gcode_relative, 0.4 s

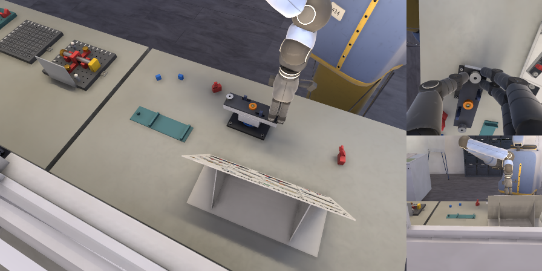R 573 71 969, 1 -1 -100, 84 54 0, 23, tips 0 -24 176, 15 23 178, -15 22 178. Base. Camera 1088 376 1746, -29 -44 -85, -77 63 -6

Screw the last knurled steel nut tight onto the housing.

G91 G1 X1.1 Y-0.8 Z1.1 A0.1 B0.0 C31.9 S23.3
